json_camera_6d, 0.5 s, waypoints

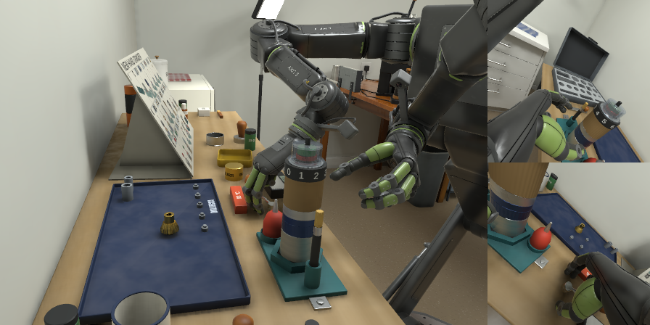R 59 82 741, -4 94 34, -93 9 -35, 50, tips 15 15 124, 24 79 125, 6 80 125, -10 41 65, -21 39 58. L 166 34 574, -89 43 -12, -28 -34 89, 68, tips 15 -5 125, 24 -88 125, 7 -88 125, -10 -40 66, -21 -39 60. Base. Camera 350, 3 -94 -35
{"right": {"position": [0.059, 0.082, 0.741], "rotation": [0.358, 0.335, -0.872, -0.933, 0.087, -0.349], "gripper": 0.050, "thumb": [0.015, 0.015, 0.124], "index": [0.024, 0.079, 0.125], "middle": [0.006, 0.080, 0.125], "ring": [-0.010, 0.041, 0.065], "little": [-0.021, 0.039, 0.058]}, "left": {"position": [0.166, 0.034, 0.574], "rotation": [-0.343, -0.834, -0.431, -0.285, -0.345, 0.894], "gripper": 0.068, "thumb": [0.015, -0.005, 0.125], "index": [0.024, -0.088, 0.125], "middle": [0.007, -0.088, 0.125], "ring": [-0.010, -0.040, 0.066], "little": [-0.021, -0.039, 0.060]}, "base": [0.000, 0.000, 0.000]}

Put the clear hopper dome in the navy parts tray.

{"right": {"position": [0.066, -0.018, 0.687], "rotation": [0.502, 0.312, -0.807, -0.864, 0.139, -0.483], "gripper": 0.051, "thumb": [0.016, 0.014, 0.124], "index": [0.024, 0.080, 0.125], "middle": [0.006, 0.080, 0.125], "ring": [-0.010, 0.041, 0.066], "little": [-0.021, 0.039, 0.059]}, "left": {"position": [0.166, 0.034, 0.574], "rotation": [-0.343, -0.834, -0.431, -0.285, -0.345, 0.894], "gripper": 0.068, "thumb": [0.016, -0.005, 0.125], "index": [0.023, -0.089, 0.126], "middle": [0.007, -0.089, 0.125], "ring": [-0.010, -0.040, 0.066], "little": [-0.021, -0.039, 0.060]}, "base": [0.000, 0.000, 0.000]}
